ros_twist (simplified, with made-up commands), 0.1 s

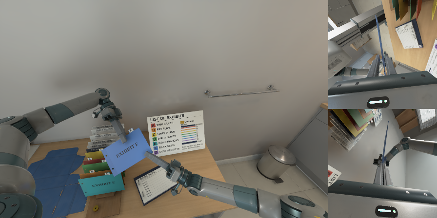R 462 241 308, 6 95 32, -68 -20 71, 1. L 469 363 351, -40 -70 -59, 68 20 -71, 20. Base. Camera 138 34 852, 75 29 -59, 36 -93 0

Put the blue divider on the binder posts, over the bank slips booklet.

right_twist: {linear: {x: 0.001, y: -0.088, z: -0.040}, angular: {x: 0.00, y: 0.00, z: 0.00}}
right_gripper: {position: 0.000}
left_twist: {linear: {x: 0.072, y: 0.129, z: 0.083}, angular: {x: 0.02, y: -0.07, z: 0.00}}
left_gripper: {position: 0.013}
cmd_vel: {linear: {x: 0.000, y: 0.000}, angular: {z: 0.00}}
